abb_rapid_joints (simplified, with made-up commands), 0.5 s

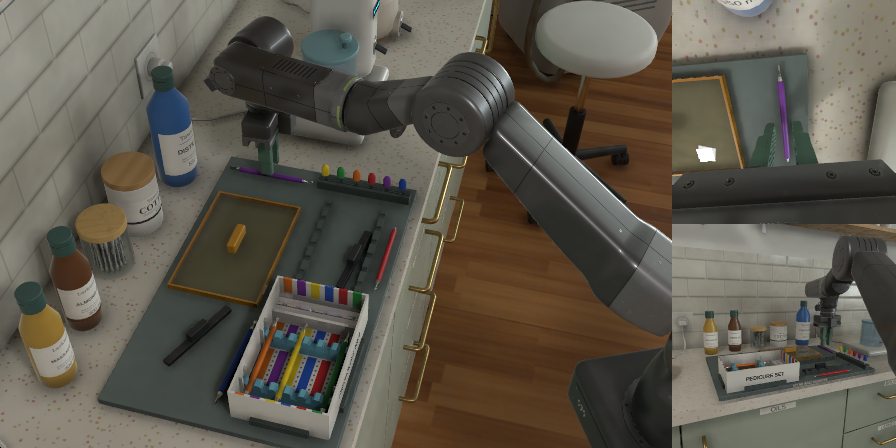R joints 43 68 26 0 86 -17, 555 -551 45, 0 0 -100, -44 -90 0, 20. Torso joints 441. Base. Camera 664 570 1007, -14 -70 -70, -98 19 0
MoveAbsJ [43.0,68.2,26.2,0.0,85.5,-16.8], v10, fine, tool0;
g_MoveTo 19.7;
Set_torso [441.3];
Set_base [0.0,0.0,0.0];

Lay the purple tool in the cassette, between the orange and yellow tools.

MoveAbsJ [43.0,68.9,28.1,0.0,82.8,-16.8], v50, fine, tool0;
